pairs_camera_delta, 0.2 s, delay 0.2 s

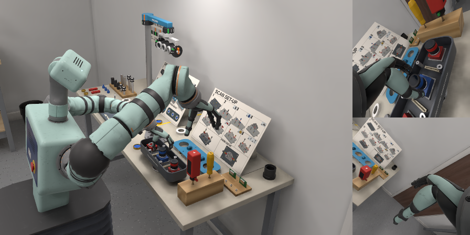R 75 34 994, -1 89 46, 87 -22 45, 81, tips 13 -10 103, 18 89 104, 3 90 105. L -65 145 1561, -1 90 43, -100 0 0, 55, tips 13 -5 104, 17 -73 105, 3 -73 105. Base. Camera 1746, 1 -89 -46

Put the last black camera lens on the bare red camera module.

R: position x=+0 y=+0 z=+0 thumb thumb_x=+0 thumb_y=+0 thumb_z=+0 index index_x=+0 index_y=+0 index_z=+0 middle middle_x=+0 middle_y=+0 middle_z=+0 | L: position x=+0 y=-37 z=-19 rotation rx=+0.0 ry=+0.0 rz=+0.1 grip=-1 thumb thumb_x=+0 thumb_y=+0 thumb_z=+0 index index_x=+0 index_y=-1 index_z=+0 | base forward=+0 left=+0 turn_left=+0.0
